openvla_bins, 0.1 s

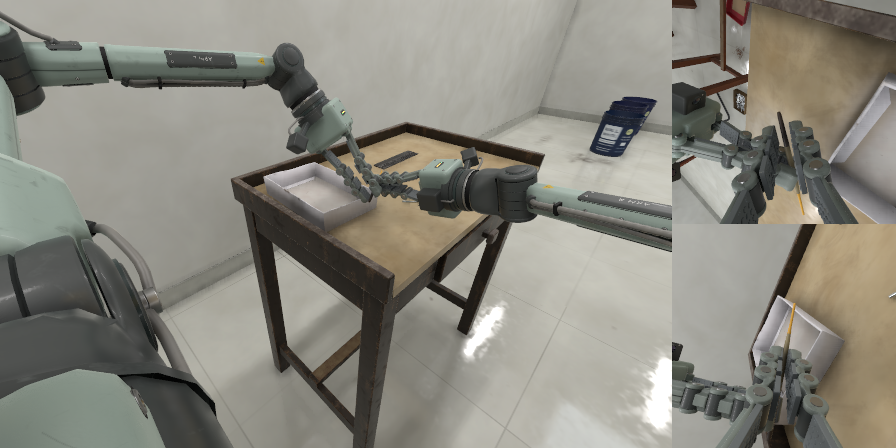R 89 -79 591, -63 -16 76, 34 82 46, 4. L 58 -65 557, 58 75 32, -76 36 54, 14. Camera 346, 0 -83 -55

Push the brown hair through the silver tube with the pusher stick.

128 128 128 128 128 128 1 128 128 128 128 128 128 52
